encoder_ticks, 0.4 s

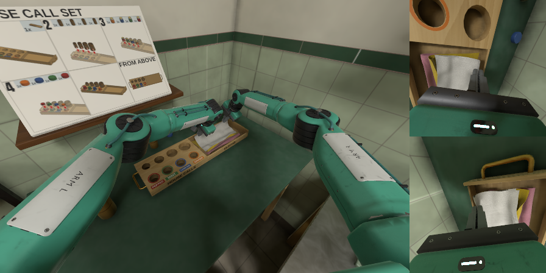R joints 85 21 -99 39 103 -53 -107, 890 -237 895, 39 24 -89, -76 -46 -46, 2. L joints 90 -14 -114 38 81 -73 -2, 789 -76 893, 38 24 -89, 76 46 45, 2. Torso joints 620. Base. Head -8 40. Camera 141 -14 1420, 76 -11 -65, -14 -99 0
3020,2289,922,2491,3222,1442,833,2,3066,1891,756,2477,2966,1221,2027,2,620,0,0,2048,1957,2503

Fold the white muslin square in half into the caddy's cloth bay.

3047,2323,918,2554,3205,1417,871,0,3094,1906,778,2524,2975,1190,2046,0,620,0,0,2048,1957,2503
